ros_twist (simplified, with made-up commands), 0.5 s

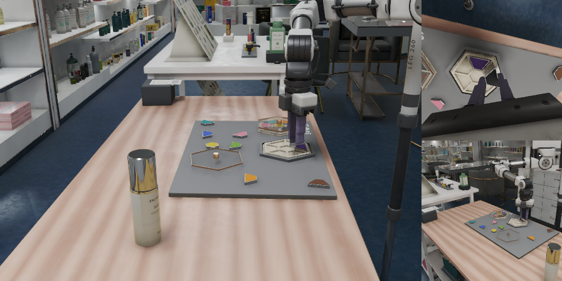R 593 -76 64, 0 0 -100, 7 100 0, 27. Base. Camera 1259 870 479, -39 -86 -35, -91 42 -2

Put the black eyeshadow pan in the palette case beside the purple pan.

twist: {linear: {x: -0.001, y: -0.004, z: -0.014}, angular: {x: 0.00, y: 0.00, z: 0.09}}
gripper: {position: 0.024}
cmd_vel: {linear: {x: 0.000, y: 0.000}, angular: {z: 0.000}}
